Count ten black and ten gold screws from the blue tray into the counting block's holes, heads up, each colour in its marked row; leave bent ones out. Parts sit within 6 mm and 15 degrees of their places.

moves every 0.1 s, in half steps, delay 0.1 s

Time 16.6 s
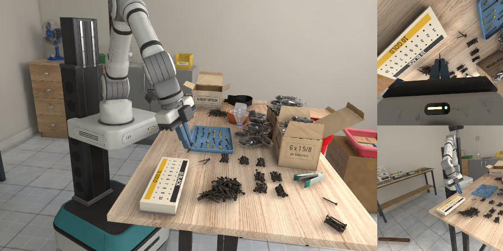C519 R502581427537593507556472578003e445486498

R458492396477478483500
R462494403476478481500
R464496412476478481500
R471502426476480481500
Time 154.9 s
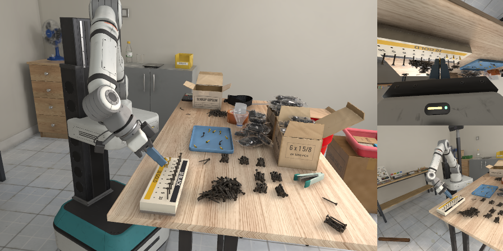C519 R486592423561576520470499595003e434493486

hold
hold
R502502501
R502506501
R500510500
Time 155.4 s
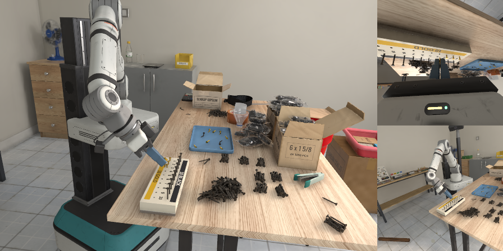C519 R486592424561576520470499595003e434493486

R500512500
R500512500
R500512500
R500512500
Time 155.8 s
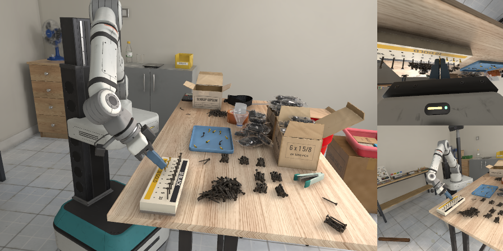C519 R486594424561576520470499595003e434494485

R500510500
hold
R500502500
hold
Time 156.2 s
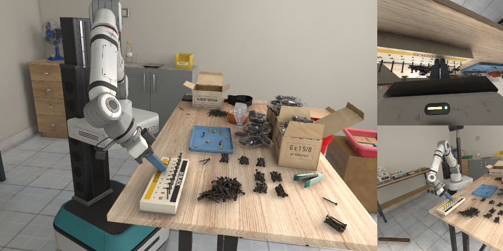C519 R486596424562576520470499595003e434495484

hold
R500498500500500500510
hold
hold
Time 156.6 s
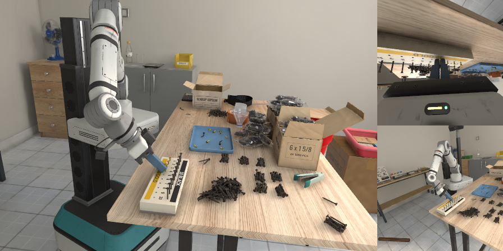C519 R486597424561576520470499595003e434495484

R500500500
R498498499
R494484499
R488468497502502501500
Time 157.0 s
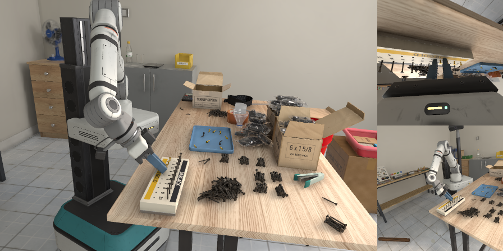C519 R486596424561576520470499595013e434495484

R482450496507510510500
R479442497511518520500
R487448505515524526500
R499462513517526527500
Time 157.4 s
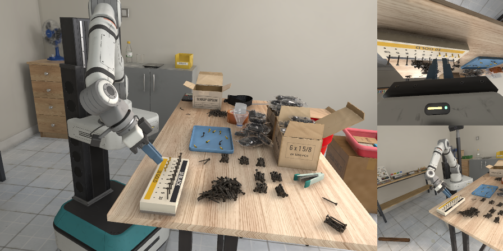C519 R483588423558579519477493597013e433491488

R518482523517526527500
R533496534517526527500
R542506543518526528500
R547508547518526528500
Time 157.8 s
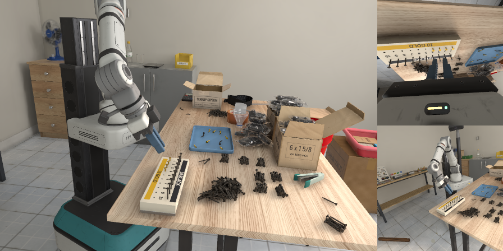C519 R486583427545587519497480598013e436487494

R551508548517526527500
R551508548516526529500
R551508548517526527500
R551508548517526527500
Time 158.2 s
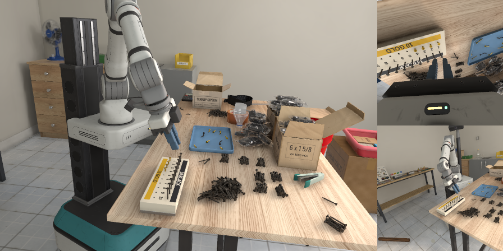C519 R495584437532592523520470593013e444486498

R551508548517526527500
R551508548518526528500
R551508548518526528500
R553510549517526527500
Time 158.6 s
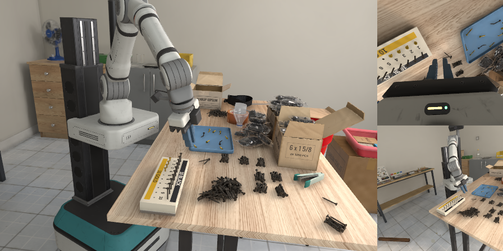C519 R506586447518594529543466583013e452487500

R553508547517526527500
R553508547517526527500
R552508547517526527500
R552508547517526527500
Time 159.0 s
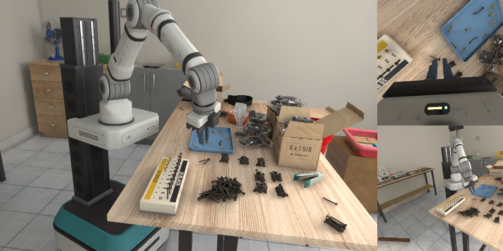C519 R517588457506592538564467569013e462492500

R551508544517526527500
R547508542517526527500
R540506537517526527500
R535504530517526525500
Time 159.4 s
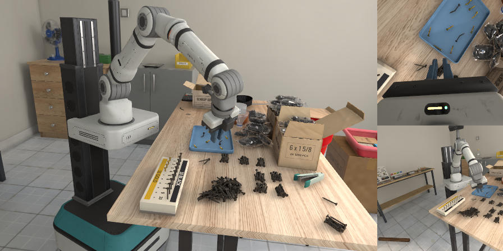C519 R527590466496588548581475552013e471499499

R526506520517526525500
R518510514517526527500
R510518507517526527500
R505524502517526525500
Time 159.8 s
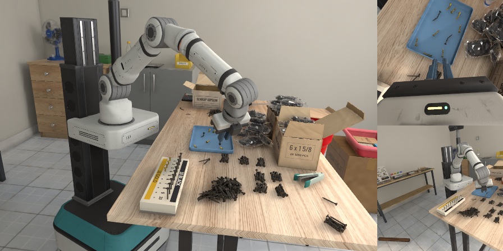C519 R533591471490580559593487534013e478507496

R503524499515522522500
R503518499510516517500
R502510501505510509500
hold
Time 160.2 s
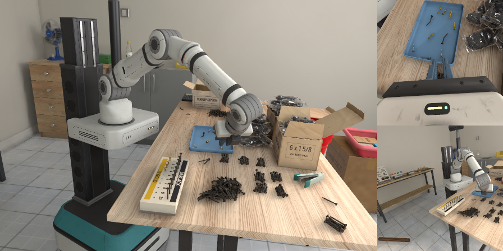C519 R534596472488572568598500518013e481516492

hold
hold
R499502508
R498506519
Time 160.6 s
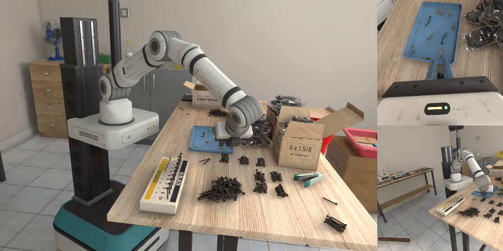C519 R534596472489571569599500516013e481517491

R500512530
R500518535
R498522534
R496522529
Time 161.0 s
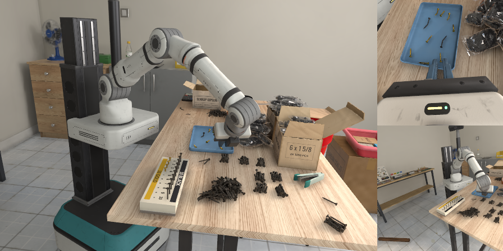C519 R534599477489571569599500516013e481514494

R497518521
R500512511
R500506504
R500504500
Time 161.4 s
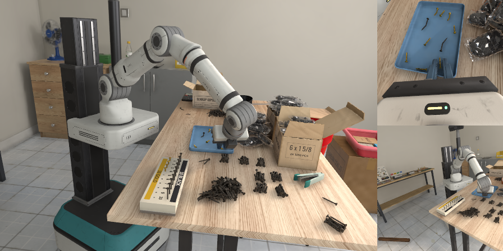C519 R533602481489572569599500516013e482513495

hold
R500500500500500500488
hold
hold
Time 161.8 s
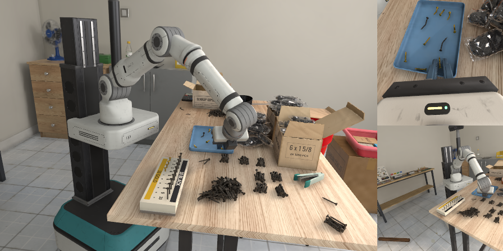C519 R533603481489571569599500516013e482513495

hold
hold
hold
R498484499495496498500
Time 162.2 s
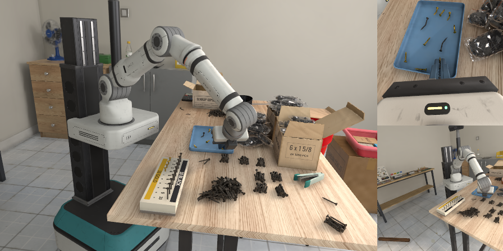C519 R533603482488571569599500516003e482513495

R498466499490494493500
R495446496481490488500
R489440486474488484500
R477442468469486482500
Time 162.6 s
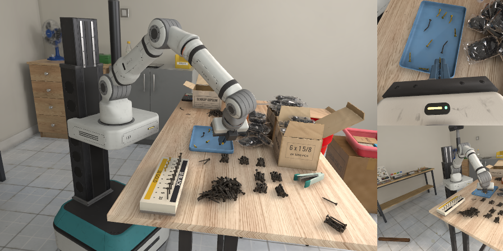C519 R533595481490578562598496521003e479507498

R466454448469486482500
R454472425470486483500
R445484411470486483500
R439492399468486484500
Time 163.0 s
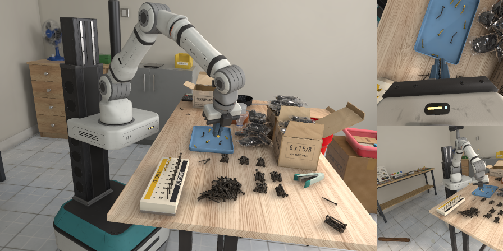C519 R525587469496590542594489532003e470495503

R438492397468486484500
R436494396469486482500
R437494394469486482500
R437494394469486482500
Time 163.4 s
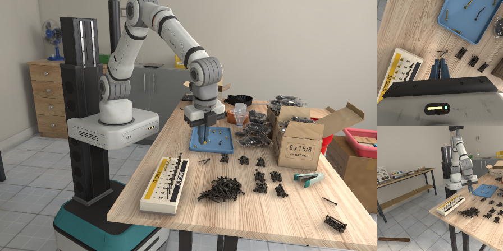C519 R513586447505597522588486544003e460490502

R439496395469486482500
R437494394469486482500
R437492394469486482500
R439494395469486482500
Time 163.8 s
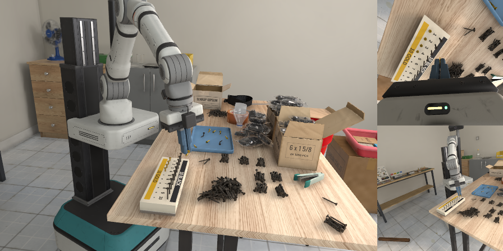C519 R500585425517599502581485556003e451488499

R441496396469486482500
R445496402469488482500
R450496410469488482500
R459504425469486482500
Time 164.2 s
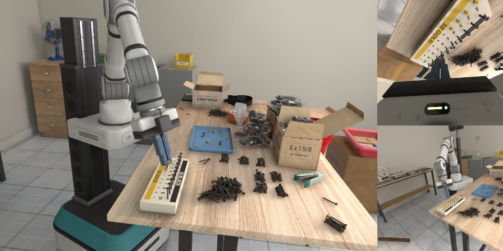C519 R488584404530594483574489567003e443489494

R467514440469484482500
R479528458469486480500
R488534473469486480500
R495532487472488484500
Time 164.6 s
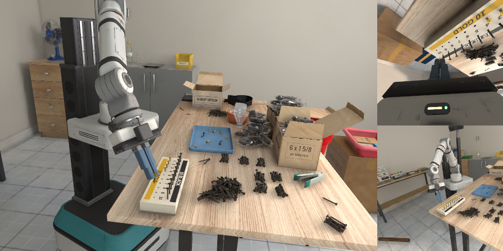C519 R482587393544584468565495575003e437490490

R498524495479492489500
R500512500487496494500
hold
hold
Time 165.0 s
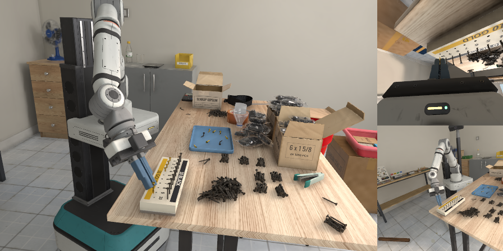C519 R481592392551576460562500579003e435491488

hold
R502502501
R502506501
R502510501
R500512500
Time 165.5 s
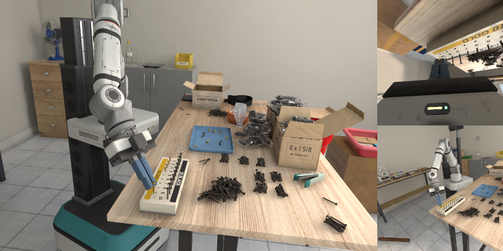C519 R482592392551576460561501579003e435492488

R500512500
R500512500
R500512500
R500512500
